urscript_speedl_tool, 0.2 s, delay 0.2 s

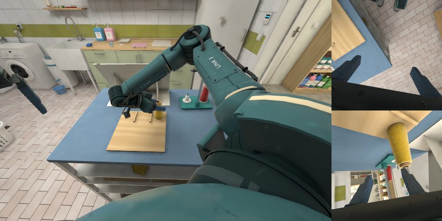R -34 368 450, 63 59 50, -62 1 78, 62. L -348 190 179, 0 100 0, -72 0 -69, 110. Base. Head -44 42. Camera 508, 0 67 74, 100 0 0

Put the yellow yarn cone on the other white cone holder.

speedl(in_tool([-0.052, 0.054, 0.051, -0.67, -0.05, -0.48]), a=5) # right
rq_move(110) # right
speedl(in_tool([0.000, 0.000, 0.000, 0.00, 0.00, 0.00]), a=5) # left
rq_move(0) # left
set_base([0.000, 0.000, 0.00])
set_head([0.00, 0.00])
